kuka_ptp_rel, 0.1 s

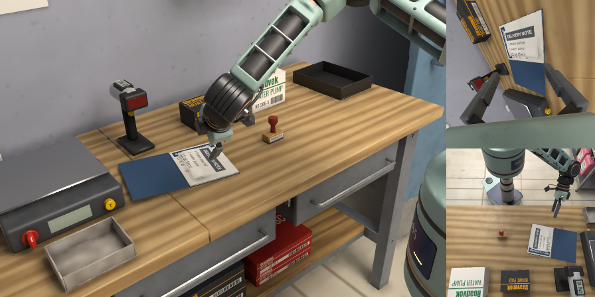R joints 50 63 60 108 68 -73 32, 630 -203 154, 35 -57 -74, -39 64 -67, 80. Torso joints 270. Camera 422 700 668, 16 -85 -51, -99 -15 -6

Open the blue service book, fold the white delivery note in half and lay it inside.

END
